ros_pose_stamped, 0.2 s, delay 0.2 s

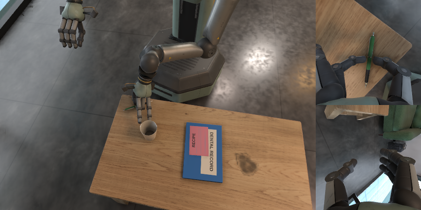R 556 -225 254, 64 21 -74, 70 23 67, 56, tips 0 -37 145, 23 36 146, 0 36 146, -23 36 147. L 582 44 6, 44 -12 -89, -59 -78 -18, 14, tips 0 19 129, 23 -103 129, 0 -13 131, -23 -103 129. Camera 961 411 874, -43 -28 -86, -49 87 -4
right_pose: {position: {x: 0.5562, y: -0.2247, z: 0.2543}, orientation: {x: 0.546, y: 0.757, z: 0.290, w: 0.212}}
right_gripper: {position: 0.0557}
right_thumb: {thumb_x: 0.0000, thumb_y: -0.0375, thumb_z: 0.1448}
right_index: {index_x: 0.0230, index_y: 0.0360, index_z: 0.1462}
right_middle: {middle_x: 0.0000, middle_y: 0.0359, middle_z: 0.1465}
right_ring: {ring_x: -0.0230, ring_y: 0.0358, ring_z: 0.1466}
left_pose: {position: {x: 0.5817, y: 0.0444, z: 0.0056}, orientation: {x: -0.915, y: 0.328, z: -0.233, w: 0.017}}
left_gripper: {position: 0.0139}
left_thumb: {thumb_x: 0.0000, thumb_y: 0.0190, thumb_z: 0.1286}
left_index: {index_x: 0.0230, index_y: -0.1032, index_z: 0.1286}
left_middle: {middle_x: 0.0000, middle_y: -0.0126, middle_z: 0.1308}
left_ring: {ring_x: -0.0230, ring_y: -0.1025, ring_z: 0.1291}

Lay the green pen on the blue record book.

right_pose: {position: {x: 0.5562, y: -0.2245, z: 0.2542}, orientation: {x: 0.546, y: 0.757, z: 0.290, w: 0.212}}
right_gripper: {position: 0.0564}
right_thumb: {thumb_x: 0.0000, thumb_y: -0.0374, thumb_z: 0.1447}
right_index: {index_x: 0.0230, index_y: 0.0355, index_z: 0.1463}
right_middle: {middle_x: 0.0000, middle_y: 0.0362, middle_z: 0.1465}
right_ring: {ring_x: -0.0230, ring_y: 0.0361, ring_z: 0.1466}
left_pose: {position: {x: 0.5815, y: 0.0458, z: 0.0047}, orientation: {x: -0.915, y: 0.327, z: -0.234, w: 0.019}}
left_gripper: {position: 0.0007}
left_thumb: {thumb_x: 0.0000, thumb_y: 0.0127, thumb_z: 0.1287}
left_index: {index_x: 0.0230, index_y: -0.1033, index_z: 0.1289}
left_middle: {middle_x: 0.0000, middle_y: -0.0047, middle_z: 0.1309}
left_ring: {ring_x: -0.0230, ring_y: -0.1032, ring_z: 0.1289}
